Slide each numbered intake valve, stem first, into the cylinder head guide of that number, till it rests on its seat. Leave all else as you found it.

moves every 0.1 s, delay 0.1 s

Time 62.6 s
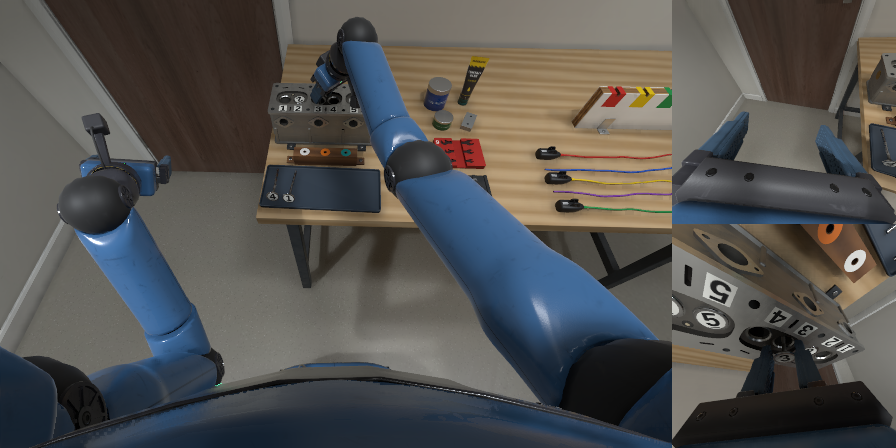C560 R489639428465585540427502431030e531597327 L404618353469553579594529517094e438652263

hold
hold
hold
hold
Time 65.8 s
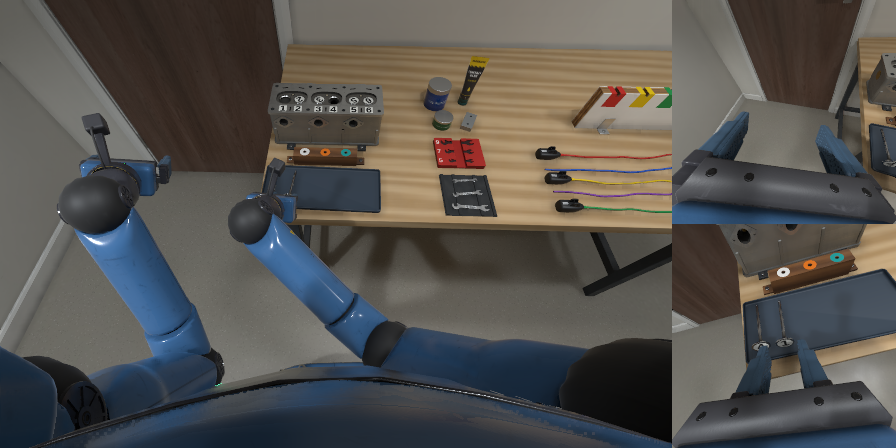C560 R469657358508571570599500488038e522645270 L404618353469553579594529517094e438652263

R502512509499498501500
R503514512499498500500
R502511513
R501508511
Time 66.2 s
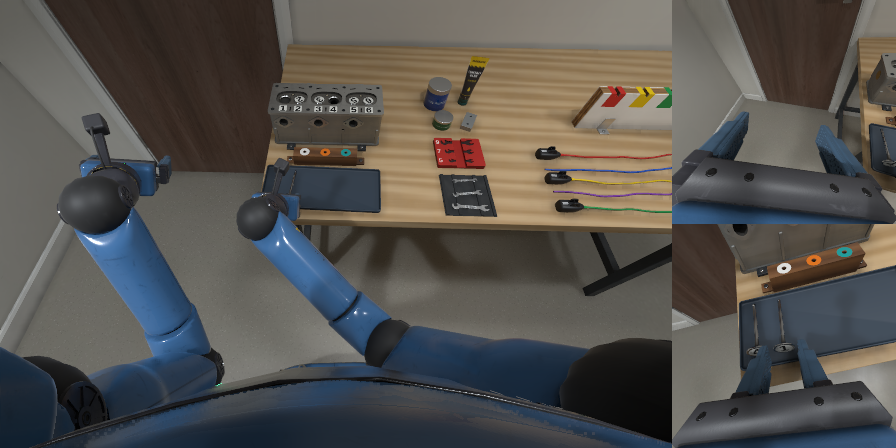C560 R470663362507572569600500490038e523645271 L404618353469553579594529517094e438652263

R501505509
R501502505
hold
hold
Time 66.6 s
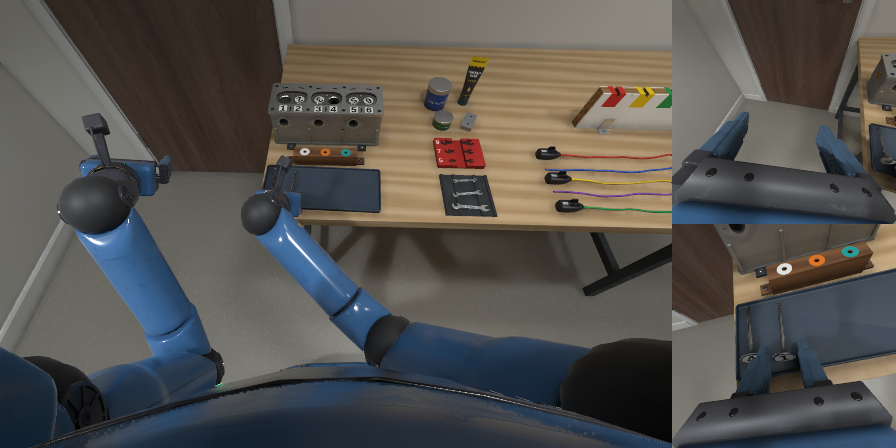C560 R471664365506572569600500491038e523645273 L404618353469553579594529517094e438652263

R500500500500500500462
hold
hold
hold
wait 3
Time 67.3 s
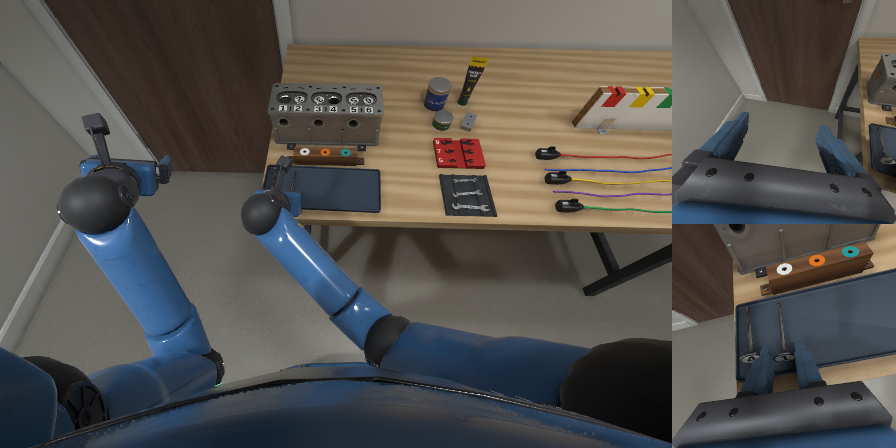C560 R471665365506572569600500491030e523645273 L404618353469553579594529517094e438652263

hold
R500489500
R499477501500501502500
R493471507500508511500
R488470513500517520500
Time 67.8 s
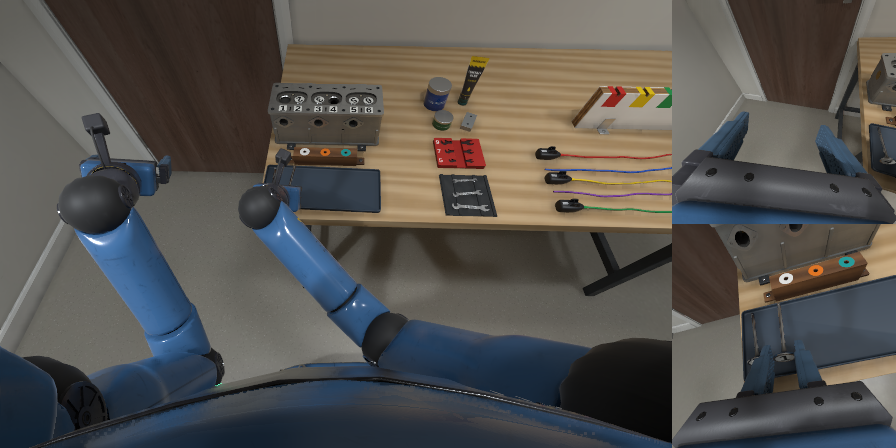C560 R470658366505572569599504488030e522644274 L404618353469553579594529517094e438652263

R485470518499522525500
R485470521499524528500
R486468523498525529500
R487467525497525529500
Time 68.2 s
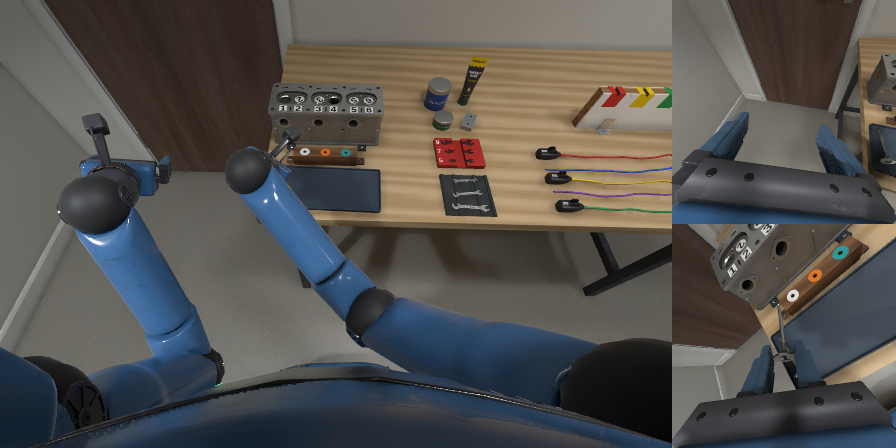C560 R464645374500574567581540456030e515638283 L404618353469553579594529517094e438652262

R488467527497525528500
R491467529497525528500
R493467531496525528500
R495469533495526528500
